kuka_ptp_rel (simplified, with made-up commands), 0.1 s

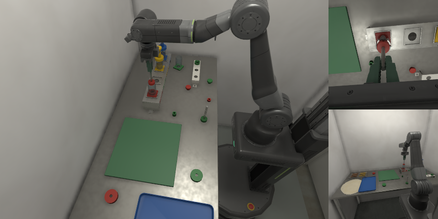R joints 6 38 58 0 84 -6, 628 -127 253, 0 0 -100, 0 -100 0, 9. Torso joints 466. Base. Camera 433 556 824, 12 -61 -78, -99 -17 -2

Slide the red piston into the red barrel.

PTP_REL {A1 -0.01, A2 0.29, A3 0.91, A4 0.00, A5 -1.19, A6 0.01}
GRIP(0.0)
